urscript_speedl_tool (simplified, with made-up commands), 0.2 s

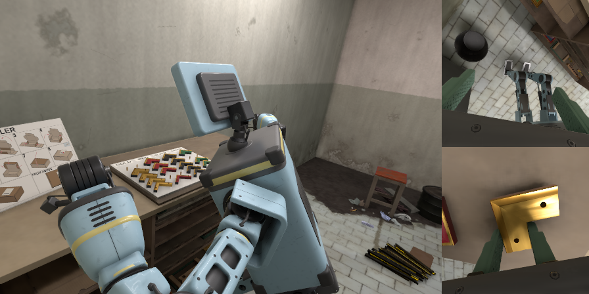R 296 579 1651, 0 100 0, 20 0 98, 35. L -220 443 485, 4 97 25, 18 -26 95, 110. Base. Camera 1486, 4 34 94, 99 -11 0

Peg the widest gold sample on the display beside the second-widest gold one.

right: speedl(in_tool([0.070, -0.079, -0.190, 0.00, 0.00, 0.17]), a=5)
right: rq_move(255)
left: speedl(in_tool([0.000, 0.000, 0.000, 0.00, 0.00, 0.00]), a=5)
left: rq_move(0)
set_base([0.000, 0.000, 0.00])
